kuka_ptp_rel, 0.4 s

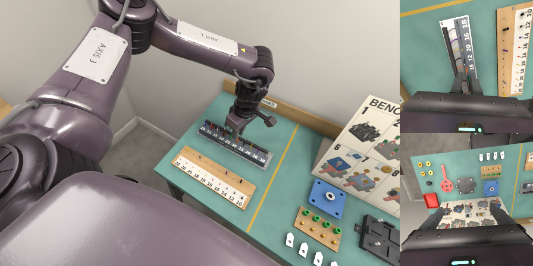R joints -25 140 23 98 -70 42 127, 482 -353 322, 0 0 -100, 0 100 0, 110. L joints 101 30 -119 91 -67 9 -134, 513 155 86, 0 0 -100, -97 25 0, 17. Torso joints 819. Base. Head 35 54. Camera 117 41 640, 47 33 -81, 57 -82 0

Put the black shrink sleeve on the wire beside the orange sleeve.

R: PTP_REL {A1 -0.02, A2 0.11, A3 -0.01, A4 -0.16, A5 -0.04, A6 0.14, A7 -0.10}
L: PTP_REL {A1 2.16, A2 0.22, A3 2.24, A4 9.38, A5 -1.96, A6 -1.39, A7 8.49}
SET_torso({t1 -0.8})
